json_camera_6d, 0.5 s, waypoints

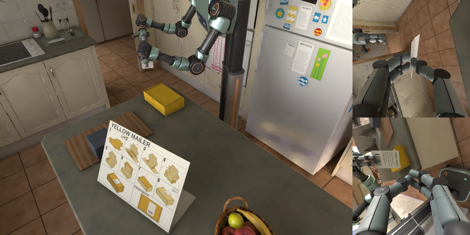R -222 -492 1806, 17 96 -22, -7 24 97, 0, tips 0 -4 145, 12 4 146, -12 4 146. L -192 -363 1610, -7 3 100, 12 99 -2, 0, tips 0 6 144, 12 -6 146, -12 -6 146. Base. Camera 942, -4 -78 -63
{"right": {"position": [-0.222, -0.492, 1.806], "rotation": [-0.983, 0.146, -0.111, -0.074, 0.239, 0.968], "gripper": 0.000, "thumb": [0.000, -0.004, 0.145], "index": [0.012, 0.004, 0.146], "middle": [-0.012, 0.004, 0.146]}, "left": {"position": [-0.192, -0.363, 1.610], "rotation": [0.990, -0.118, 0.074, 0.120, 0.993, -0.019], "gripper": 0.000, "thumb": [0.000, 0.006, 0.144], "index": [0.012, -0.006, 0.146], "middle": [-0.012, -0.006, 0.146]}, "base": [0.000, 0.000, 0.000]}

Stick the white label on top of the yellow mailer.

{"right": {"position": [-0.222, -0.491, 1.804], "rotation": [-0.983, 0.147, -0.111, -0.075, 0.236, 0.969], "gripper": 0.000, "thumb": [0.000, -0.002, 0.144], "index": [0.012, 0.002, 0.146], "middle": [-0.012, 0.002, 0.145]}, "left": {"position": [-0.192, -0.362, 1.609], "rotation": [0.990, -0.119, 0.075, 0.120, 0.993, -0.018], "gripper": 0.000, "thumb": [0.000, -0.008, 0.137], "index": [0.012, 0.009, 0.138], "middle": [-0.012, 0.011, 0.137]}, "base": [0.000, 0.000, 0.245]}
